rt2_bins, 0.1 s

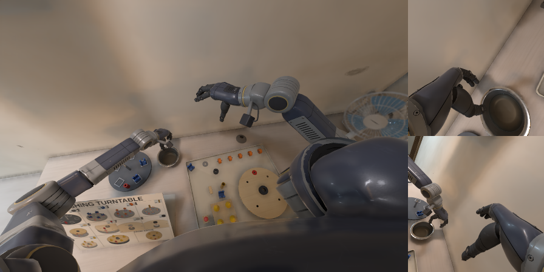R 432 -149 421, 32 27 -91, 70 58 42, 96, tips 15 -12 123, 21 106 124, 4 106 125, -13 107 122, -28 104 102. L 532 66 112, 0 4 -100, -85 53 2, 56, tips 14 -11 125, 24 -82 126, 6 -82 125, -10 -40 66, -21 -39 60. Base. Head -17 57. Camera 100 -21 786, 52 -16 -84, -30 -95 0

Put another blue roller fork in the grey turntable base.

0 128 128 128 128 128 128 0 128 128 128 128 128 128 128 128 128 128 128 128 128 128 128 123 118 127 134 125 150 107 128 128 128 128 128 128 128 128 128 128 128 128 128 128 128 128 128 128 128 128
